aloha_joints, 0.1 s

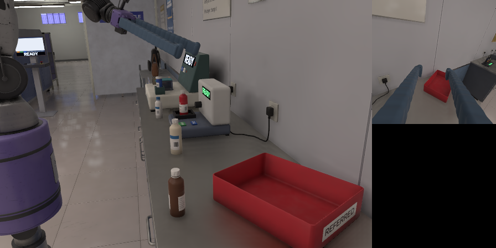R joints -10 6 143 -98 58 -35, 606 -245 1337, 53 -76 -38, -82 -58 1, 100. Torso joints 255. Camera 132 -1185 1399, 42 85 -30, 89 -45 -4
[-0.183, 0.096, 2.488, -1.713, 1.016, -0.615, 0.53, 0.255]

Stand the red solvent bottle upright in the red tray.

[-0.225, 0.068, 2.500, -1.753, 0.927, -0.637, 0.53, 0.255]
